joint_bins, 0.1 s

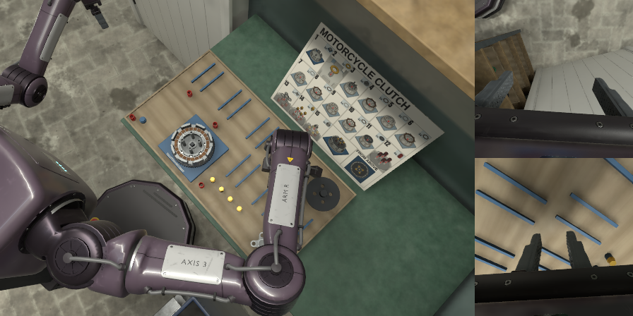R joints 99 64 -122 95 -66 2 3, 460 -381 83, 0 1 -100, -89 -45 0, 34. L joints 26 12 8 86 18 -114 -59, 545 369 127, 0 1 -100, 50 87 1, 110. Torso joints 829. Base. Camera 221 -412 1056, 21 15 -97, 60 -80 1

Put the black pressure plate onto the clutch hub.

123 127 130 110 129 133 133 78 128 128 128 128 128 128 128 255 128 128 128 128
